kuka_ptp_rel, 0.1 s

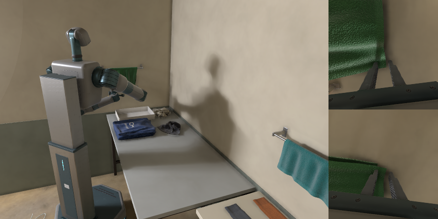R joints 60 4 -80 41 -136 -23 -71, 894 128 278, 69 72 7, 5 5 -100, 35. L joints 25 10 -36 91 -70 -82 -15, 732 289 289, 69 72 7, 5 5 -100, 35. Torso joints 850. Base. Camera -1003 -1126 900, 85 39 -36, 43 -90 2

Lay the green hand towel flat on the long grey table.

R: PTP_REL {A1 0.11, A2 -0.17, A3 -0.17, A4 -0.32, A5 -0.03, A6 -0.12, A7 0.21}
L: PTP_REL {A1 0.08, A2 0.05, A3 0.07, A4 -0.10, A5 0.10, A6 0.10, A7 0.01}
